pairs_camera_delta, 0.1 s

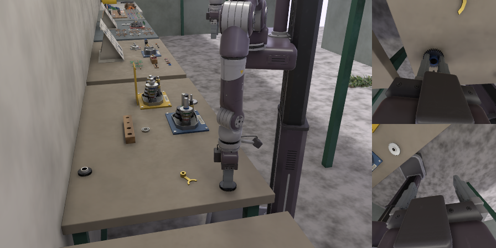R 153 -478 1802, 1 91 42, 18 -42 89, 94. L 133 182 1078, 2 90 44, 5 -44 90, 24. Base. Camera 648, -1 -90 -43

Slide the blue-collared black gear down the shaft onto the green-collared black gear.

R: position x=+0 y=+0 z=+0 rotation rx=-0.1 ry=+0.0 rz=-0.1 | L: position x=+0 y=+0 z=+0 grip=-24 | base forward=+0 left=+0 turn_left=+0.0
